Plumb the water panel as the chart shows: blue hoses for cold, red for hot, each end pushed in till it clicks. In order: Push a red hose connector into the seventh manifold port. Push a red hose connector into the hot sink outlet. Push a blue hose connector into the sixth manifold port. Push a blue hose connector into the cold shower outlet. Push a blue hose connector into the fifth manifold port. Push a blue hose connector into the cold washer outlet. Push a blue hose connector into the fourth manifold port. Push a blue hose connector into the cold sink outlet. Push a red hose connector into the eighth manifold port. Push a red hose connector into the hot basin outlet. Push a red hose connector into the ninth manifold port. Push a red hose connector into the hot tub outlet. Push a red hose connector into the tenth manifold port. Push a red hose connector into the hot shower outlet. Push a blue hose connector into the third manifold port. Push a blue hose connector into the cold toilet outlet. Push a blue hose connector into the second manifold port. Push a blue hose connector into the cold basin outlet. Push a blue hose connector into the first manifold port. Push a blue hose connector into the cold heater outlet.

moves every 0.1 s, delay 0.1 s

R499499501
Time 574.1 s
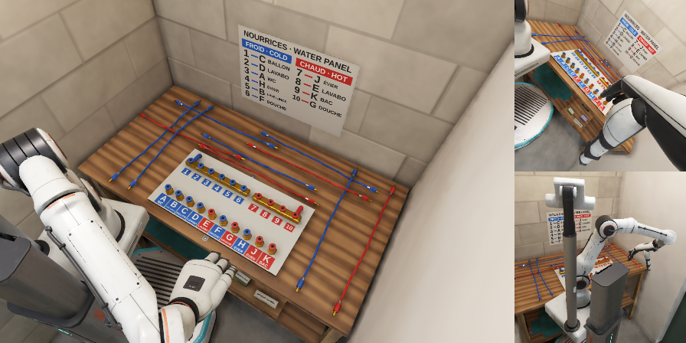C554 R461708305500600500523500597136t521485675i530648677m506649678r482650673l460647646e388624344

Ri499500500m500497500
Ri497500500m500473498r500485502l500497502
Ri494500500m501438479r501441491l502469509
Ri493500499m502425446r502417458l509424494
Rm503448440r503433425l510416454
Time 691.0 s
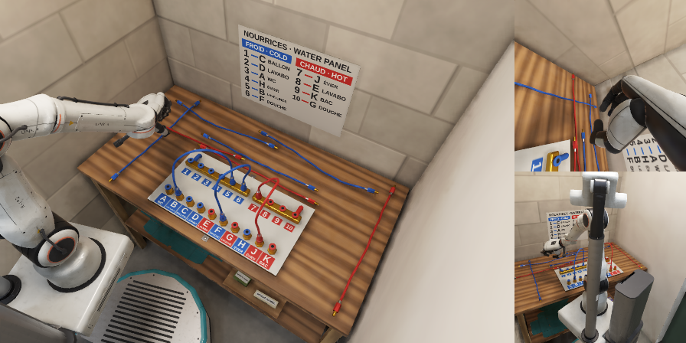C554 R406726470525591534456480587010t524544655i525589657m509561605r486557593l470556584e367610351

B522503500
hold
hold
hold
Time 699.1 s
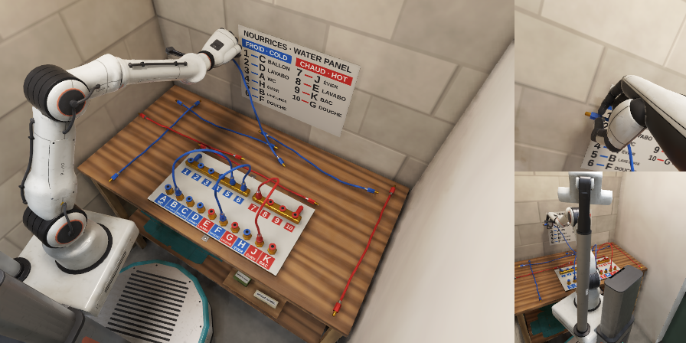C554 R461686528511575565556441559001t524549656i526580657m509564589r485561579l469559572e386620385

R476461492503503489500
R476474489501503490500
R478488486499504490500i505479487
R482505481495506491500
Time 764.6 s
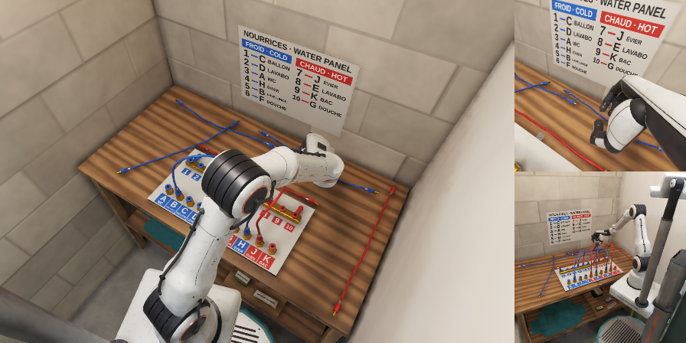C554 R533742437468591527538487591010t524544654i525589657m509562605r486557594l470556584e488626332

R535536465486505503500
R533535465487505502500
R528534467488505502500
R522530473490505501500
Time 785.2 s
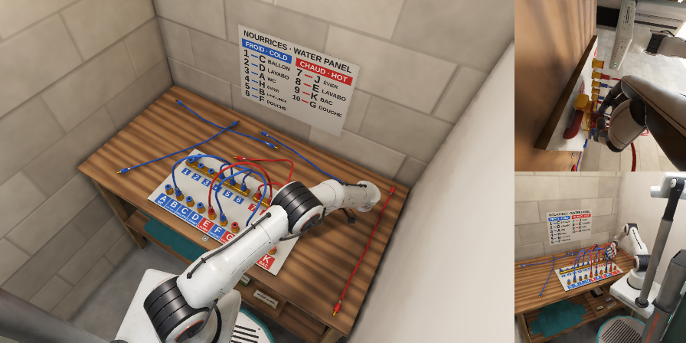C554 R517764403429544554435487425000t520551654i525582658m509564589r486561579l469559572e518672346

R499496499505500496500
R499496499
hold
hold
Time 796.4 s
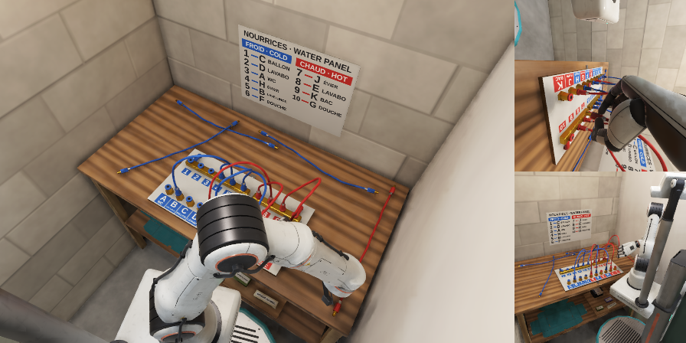C554 R516744366506560580400498509001t524550656i526581657m509564589r485561580l469559572e486617303

R476521498511491499500
R484517501507494500500t504525485i504479487
R493512503
R497506503
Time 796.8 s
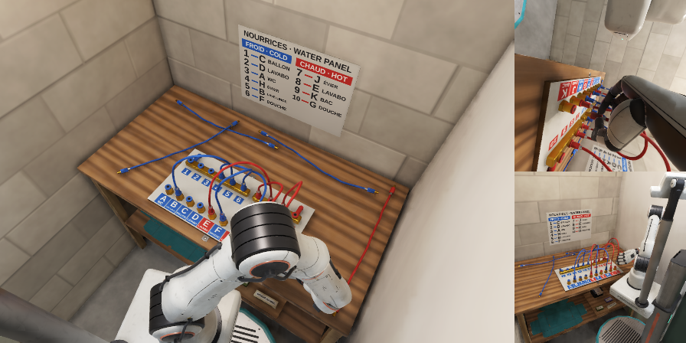C554 R507752365497545589400500497001t524550656i528581657m509564589r485561580l469559572e499624304

R499502502499499500500
hold
hold
hold
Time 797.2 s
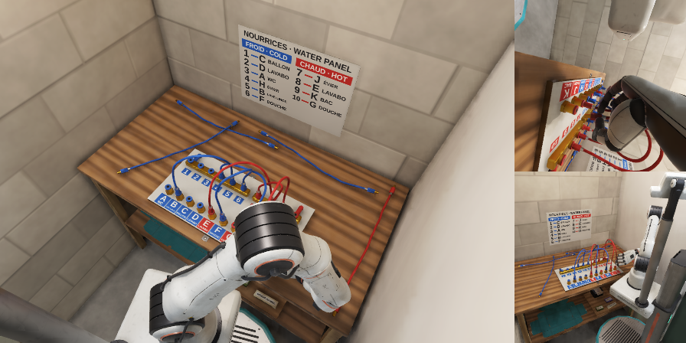C554 R507753366496546589400500496000t523551655i529581657m509564589r485561580l469559572e500625305

hold
hold
R499500500t507524486i502478487
hold
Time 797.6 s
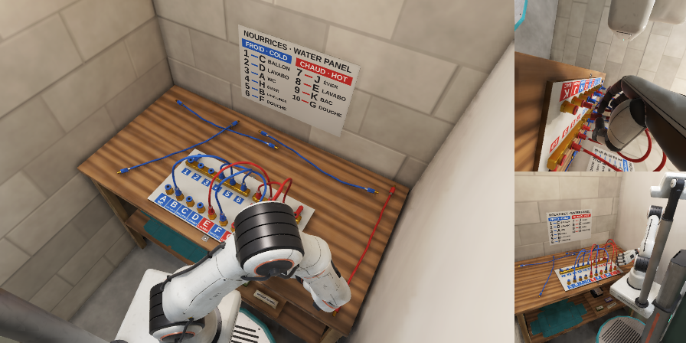C554 R507753366496546589400500496000t523551655i528581657m509564589r485561580l469559572e500625305

hold
hold
hold
hold
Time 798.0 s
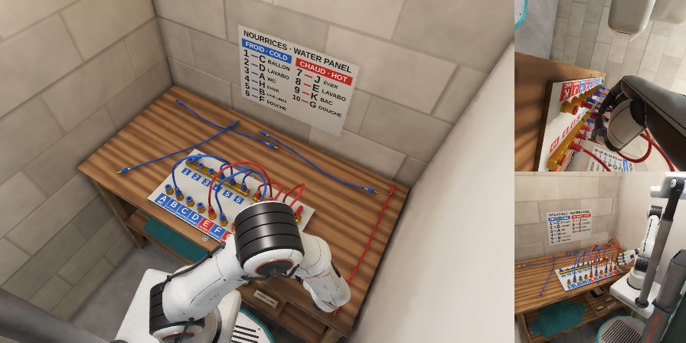C554 R507753366496546589400500496001t524550656i526581657m509564589r485561580l469559572e500625305

R500502500499500500500
R501506499498500499500
R502509499498500499500
R502512499
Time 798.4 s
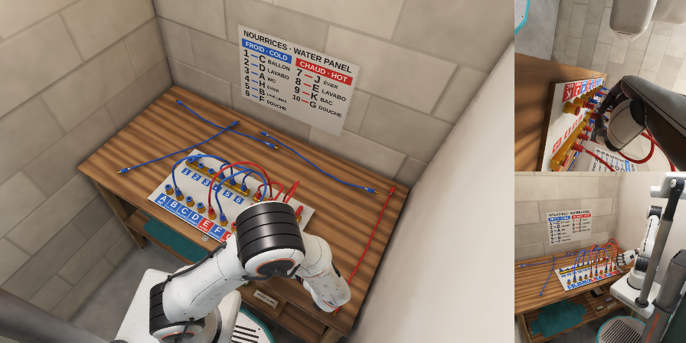C554 R507755366496547588400501496001t524550656i526581657m509564589r485561580l469559572e501625305

R501511499499500500500
R499509499
R499506500
R499504500
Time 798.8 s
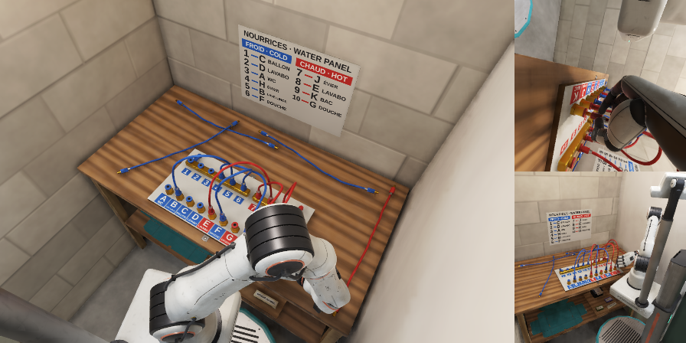C554 R508759365496548588400500496001t524550656i526581657m509564589r485561580l469559572e504628306

hold
hold
hold
R500503500499500501500
R500506500499500503500
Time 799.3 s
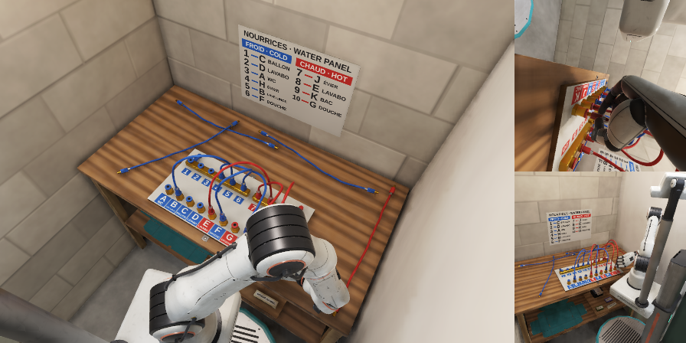C554 R508760365497548587400501496001t524550656i526581657m509564589r485561580l469559572e505629306

R501509500500500507500
R501510500500501509500
R500511500499501507500t504524486i505477486
R500513501499500504500
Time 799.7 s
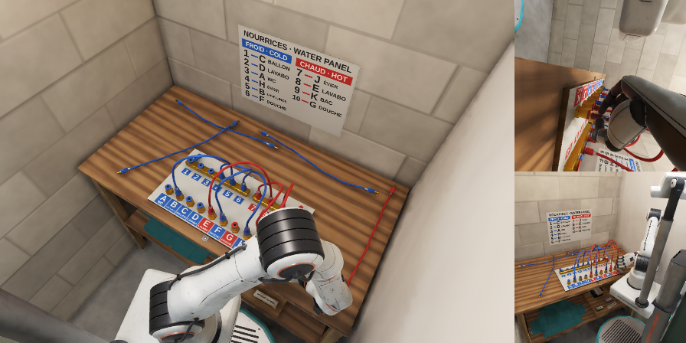C554 R508762365492548587400492496001t522551656i525582658m509564589r485561580l469559572e510633306

R500511501500500502500
R500506500500501499500
R500501500500501495500
R499497500500500491500
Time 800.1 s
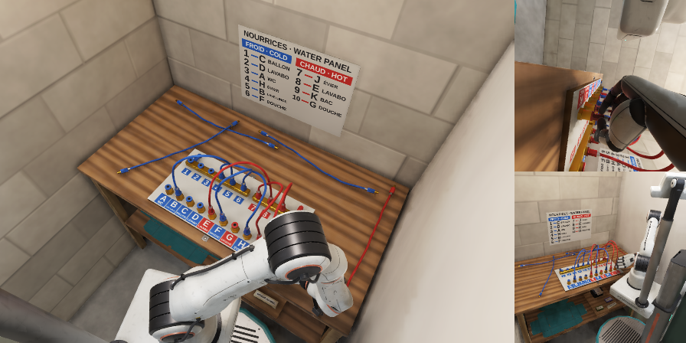C554 R508764365491548587401489496000t518551655i525582658m509564589r485561580l469559572e513635307

R499497500500500493500
hold
hold
Rt505518490i503482489
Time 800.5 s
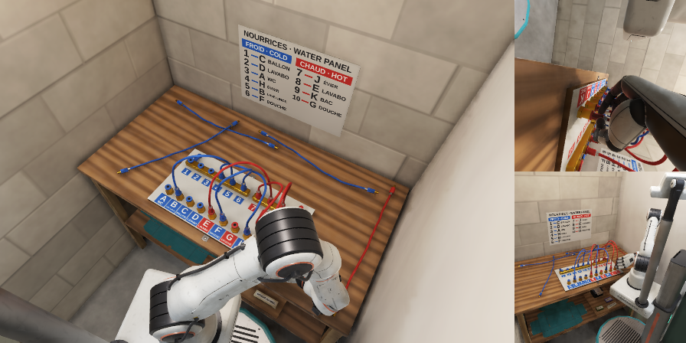C554 R508764365496549587400497496001t520551655i526581658m509564589r485561580l469559572e509632306

R500499500t502506497i501494497
R500499499t500499500i500501500
hold
R500498497t500498500i500502500
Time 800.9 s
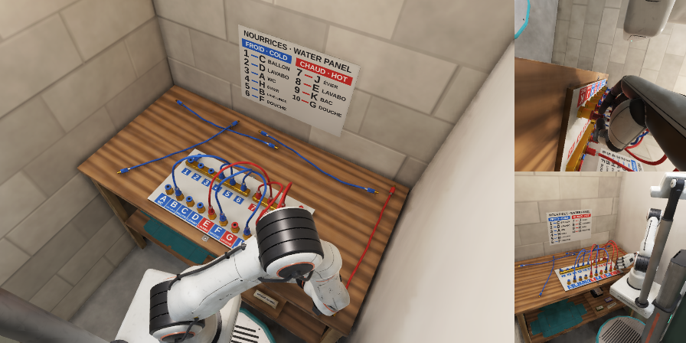C554 R508764365495549587400497496001t520550655i525582658m509564589r485561580l469559572e509632306

R500496494t500497500i500503500
R501493490499501499500t501494500i500506500m500499502r500499502l500499502
R503491488497503498500t502495499i499506499m500499508r500500505
R509493485492506496500t503497500i499503499m500497510r500498505l501497507
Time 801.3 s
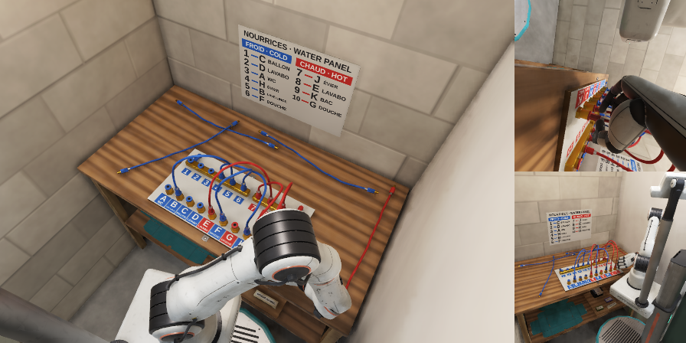C554 R509762362497550587400498497008t521546655i525587658m509563591r485560581l468559573e507630304

R516496483488510494500t503500500m500499510r500497509l501499504
R525499482484516491500m500500507r500498507l501498507
R533501484481520490500m500500503r500499507l501499506
R540500488482524489500m500501503r500500503l501499505
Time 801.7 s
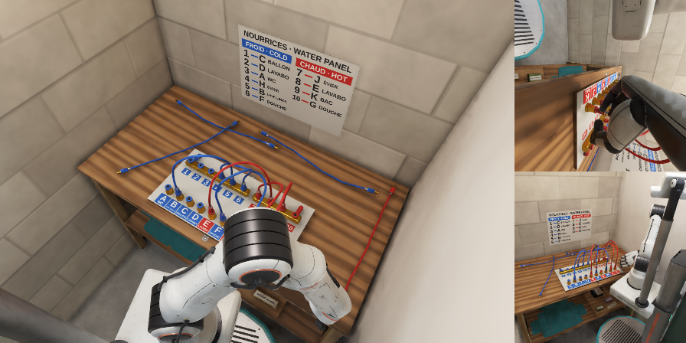C554 R519761354519564574402510516009t524544655i525589657m509561603r486558591l469556581e496622300

R546498493486527489500r500500502
R548497501492528491500
R550496510498529493500
R547496515503528494500
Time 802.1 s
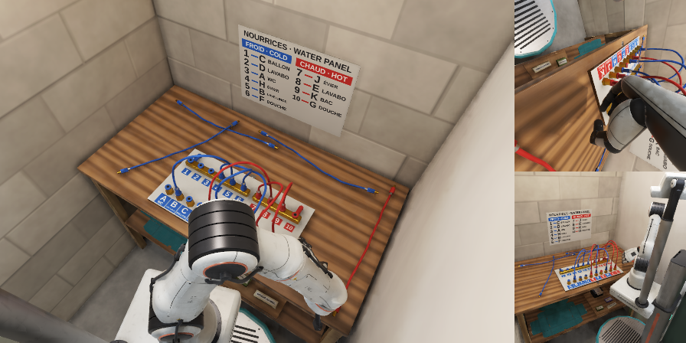C554 R542761352553570547418528550010t524545655i525589657m509562605r486557594l470555584e483616300

R544498516505526494500
R540500511505525494500
R536502504504525495500
R531504496503526496500
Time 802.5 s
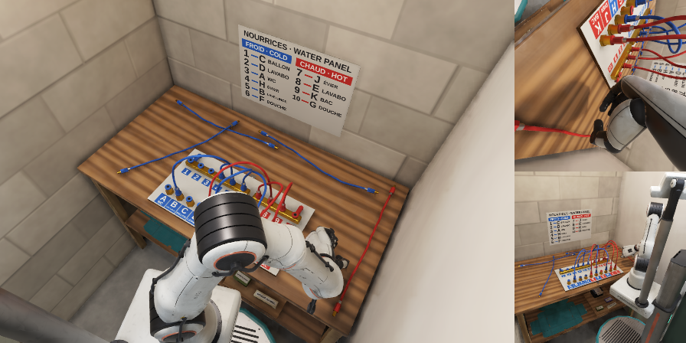C554 R562761356573564525447530580010t524545655i525589657m509562605r486557594l470555584e485617304

R525506492502526498500
R519507492502526500500
R514507493503526502500
R511507495506526502500
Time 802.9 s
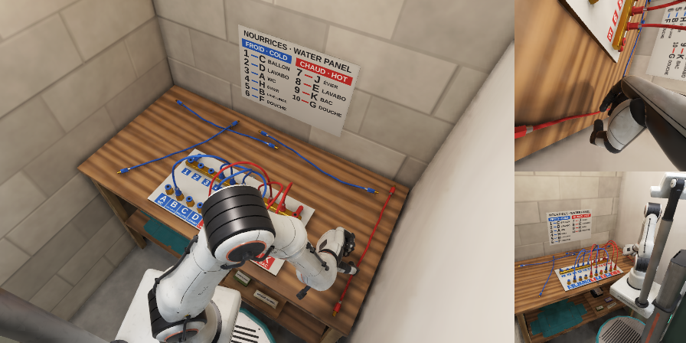C554 R573764351577564496483527595010t524545655i525589657m509562605r486557594l470555584e488618308

R510506497509526502500
R510505497511527501500
R510504496511527500500
R509505493510525499500
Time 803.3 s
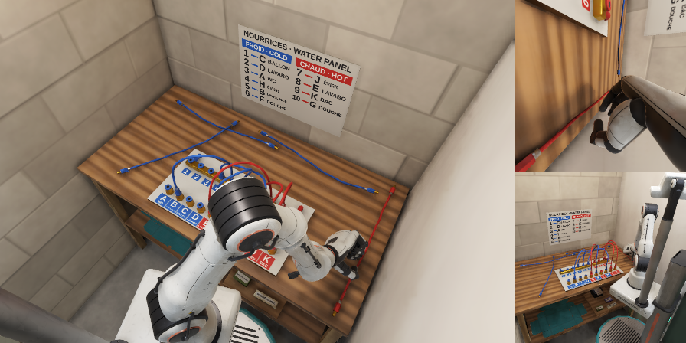C554 R577767348567570475522513597010t524545655i525589657m509562605r486557594l470555584e490620313

R510506492509522499500
R510508491507517498500
R509508492504511498500
R505508495502505498500
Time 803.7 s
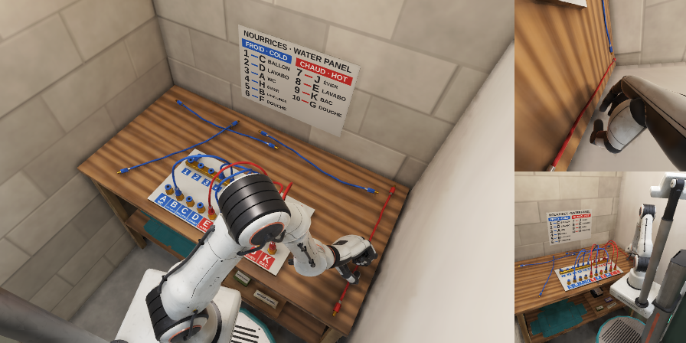C554 R581770344558574466549502587010t524545655i525589657m509562605r486557594l470555584e494624317

R503506497500502499500
hold
R500500500
hold
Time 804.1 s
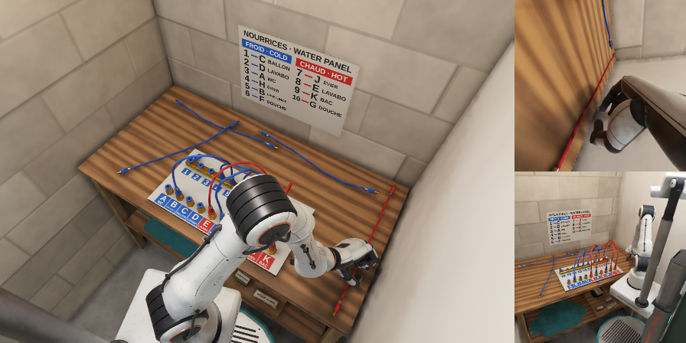C554 R583772343558573464552501585010t524545655i525589657m509562605r486557594l470555584e497626318

R500500500
hold
R499502500500499499500
R498504500501499499500
R498505499
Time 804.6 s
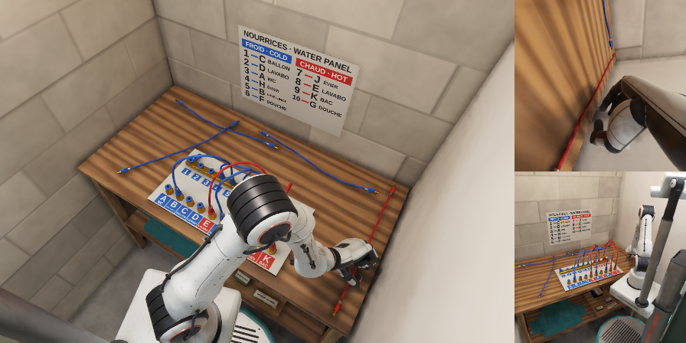C554 R583773343558573465551500586010t524545655i525589657m509562605r486557594l470555584e498626319

R499505499
R500505500
R500505500
R499505500
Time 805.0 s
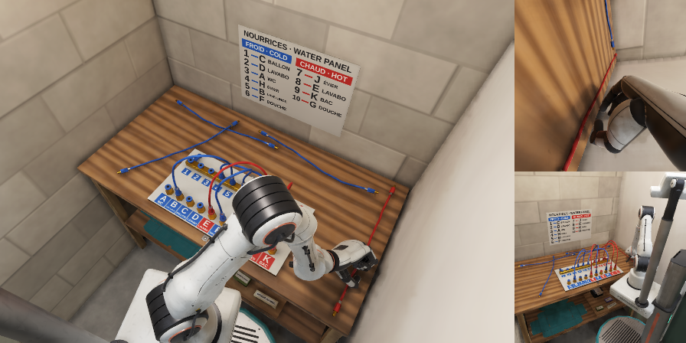C554 R583776343559573465551500586010t524545655i525589657m509562605r486557594l470555584e500628319

R499504499
R499504500
R499504500
R499504500
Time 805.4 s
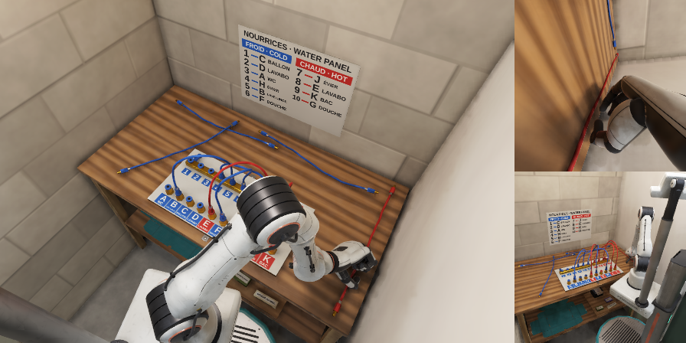C554 R583778343559573465551500586010t524545655i525589657m509562605r486557594l470555584e502630320

R499502499
R499502499
R499502500
R500502500
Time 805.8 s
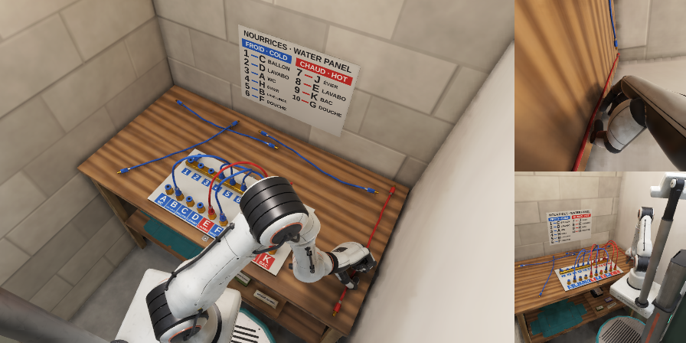C554 R583779343559573465551500586010t524545655i525589657m509562605r486557594l470555584e503631321

R500501500
R499499500
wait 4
Rt500500499
hold
R498499500
R497499500500500501500
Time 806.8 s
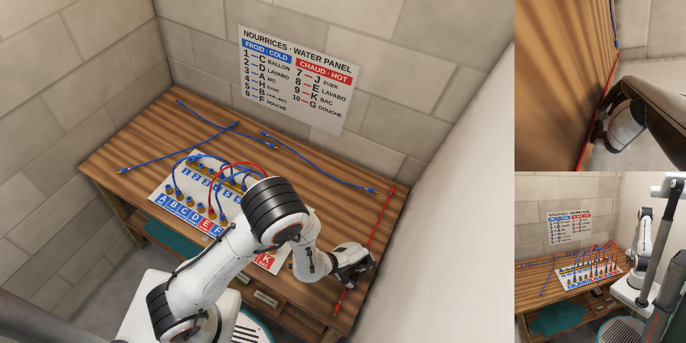C554 R583780343559573465551500586009t524545654i525589657m509562605r486557594l470555584e503631321

R493498503502501503500
R489498506503501505500t500500501
R485498509505500508500
R482499511507500511500
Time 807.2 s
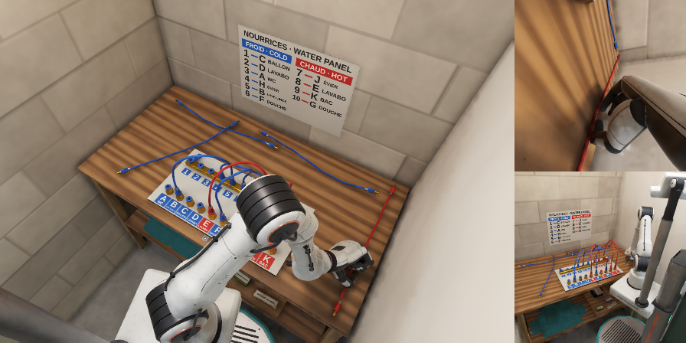C554 R579780345554577467552500585010t524545655i525589657m509562605r486557594l470555584e501630321

R480498512508500512500
R479498512508500513500
R479498512509500514500
R480499512509500514500
